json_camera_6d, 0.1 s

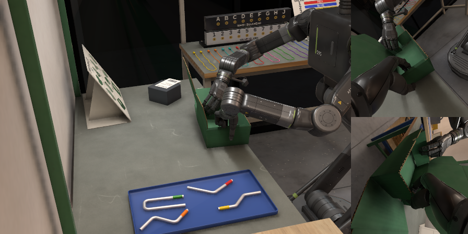R 148 -22 1745, -51 78 36, 3 43 -90, 0, tips 15 38 123, 22 51 126, 5 50 123, -12 48 120, -27 53 109. L 206 62 1527, 5 87 49, 7 49 -87, 38, tips 15 -25 124, 24 -78 125, 7 -78 125, -10 -40 66, -21 -39 60. Base. Camera 1646, -6 -90 -44
{"right": {"position": [0.148, -0.022, 1.745], "rotation": [0.857, 0.454, 0.244, 0.027, 0.433, -0.901], "gripper": 0.000, "thumb": [0.015, 0.038, 0.123], "index": [0.022, 0.051, 0.126], "middle": [0.005, 0.050, 0.123], "ring": [-0.012, 0.048, 0.120], "little": [-0.027, 0.053, 0.109]}, "left": {"position": [0.206, 0.062, 1.527], "rotation": [0.996, -0.081, 0.039, 0.074, 0.487, -0.870], "gripper": 0.038, "thumb": [0.015, -0.025, 0.124], "index": [0.024, -0.078, 0.125], "middle": [0.007, -0.078, 0.125], "ring": [-0.010, -0.040, 0.066], "little": [-0.021, -0.039, 0.060]}, "base": [0.000, 0.000, 0.000]}

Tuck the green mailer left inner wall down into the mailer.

{"right": {"position": [0.146, -0.026, 1.744], "rotation": [0.859, 0.450, 0.245, 0.029, 0.436, -0.900], "gripper": 0.001, "thumb": [0.019, 0.067, 0.109], "index": [0.019, 0.031, 0.117], "middle": [0.005, 0.045, 0.121], "ring": [-0.012, 0.047, 0.120], "little": [-0.027, 0.053, 0.109]}, "left": {"position": [0.206, 0.063, 1.532], "rotation": [0.996, -0.081, 0.039, 0.071, 0.445, -0.892], "gripper": 0.034, "thumb": [0.015, -0.028, 0.124], "index": [0.023, -0.078, 0.125], "middle": [0.007, -0.077, 0.125], "ring": [-0.010, -0.041, 0.065], "little": [-0.021, -0.039, 0.060]}, "base": [0.000, 0.000, 0.000]}
